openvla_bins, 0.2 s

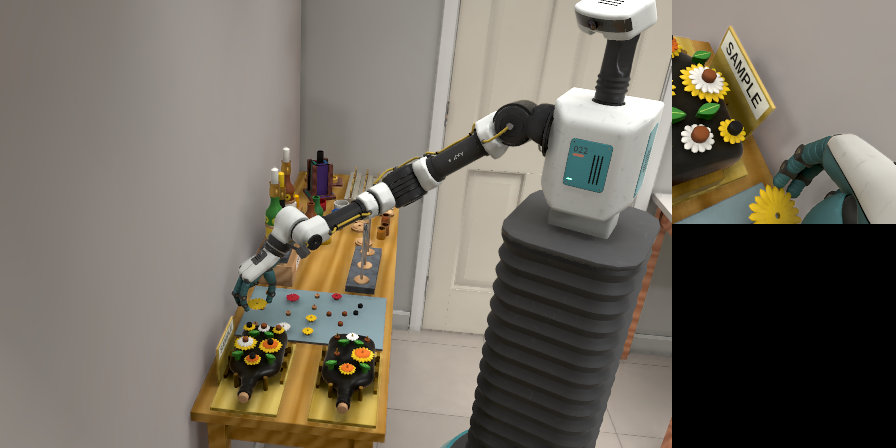R -202 198 1599, -4 89 44, -87 18 -45, 48, tips 15 15 124, 24 78 126, 6 78 125, -10 40 58, -21 40 53. Base. Camera 977, 4 -89 -45

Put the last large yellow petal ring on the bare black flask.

146 117 107 128 128 127 89 128 128 128 128 128 128 128 128 128 128 128 128 128 129 127 128 128 128
